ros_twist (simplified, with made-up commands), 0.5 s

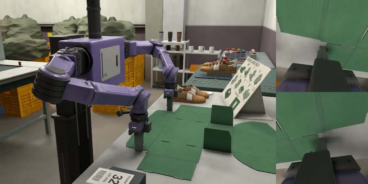R 362 -231 12, 0 0 -100, 1 -100 0, 0. L 359 251 12, 1 1 -100, 1 -100 -1, 0. Base. Camera 700 -1085 508, -36 89 -28, 93 37 -1

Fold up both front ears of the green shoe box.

right_twist: {linear: {x: -0.001, y: 0.010, z: 0.040}, angular: {x: -0.01, y: 0.00, z: 0.01}}
right_gripper: {position: 0.000}
left_twist: {linear: {x: 0.000, y: -0.013, z: 0.039}, angular: {x: 0.00, y: 0.00, z: 0.00}}
left_gripper: {position: 0.000}
cmd_vel: {linear: {x: 0.000, y: 0.000}, angular: {z: -0.002}}
